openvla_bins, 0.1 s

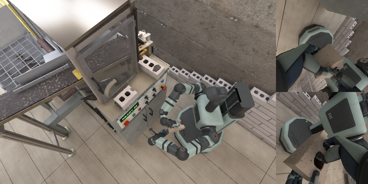R 319 295 1414, 13 58 80, 96 -28 5, 13, tips 14 25 104, 20 51 105, 7 51 105, -8 37 46. L 267 319 1426, 77 -64 3, -25 -35 -90, 61, tips 13 -3 104, 18 -78 105, 4 -76 105, -10 -79 102. Camera 2043, -9 -46 -88

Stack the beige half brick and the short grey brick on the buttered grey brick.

127 124 122 128 128 128 0 128 128 128 128 128 128 128 128 128 128 128 128 127 124 122 128 128 128 148 128 128 128 128 128 128 128 128 128 128 128 128
